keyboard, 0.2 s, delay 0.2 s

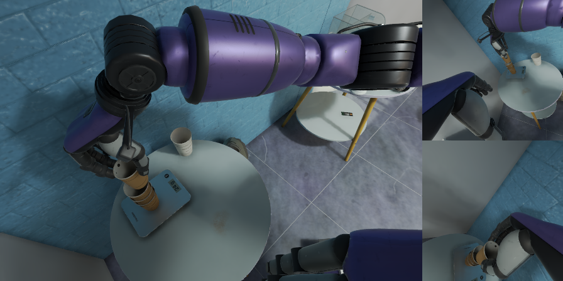R -258 485 264, 6 100 -1, -100 6 7, 59, tips 26 36 218, 37 121 220, 7 122 219, -22 116 213, -48 120 191. L 173 385 13, 0 100 0, 100 0 -8, 168, tips 26 19 216, 37 -182 218, 7 -183 219, -22 -184 213, -49 -181 180. Camera 780, -5 81 58, 100 7 0

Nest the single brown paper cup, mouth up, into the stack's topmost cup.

R> x3 thumb 0 -1 0
